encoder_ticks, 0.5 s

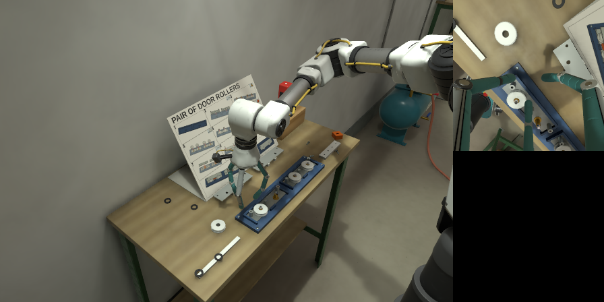R joints 55 65 -76 122 68 -83 163, 454 -302 64, 0 0 -100, -28 -96 0, 53, tips 0 -33 200, 29 16 200, -29 16 199. Torso joints 483. Base. Camera 480 452 801, 3 -80 -60, -100 -3 -1
2669,2785,1183,3437,2817,1108,3903,53,0,-33,200,29,16,200,-29,16,199,483,0,0,2048

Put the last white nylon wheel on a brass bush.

2713,2611,1161,3270,2805,1087,3903,53,0,-33,200,29,16,200,-28,16,199,483,0,0,2048
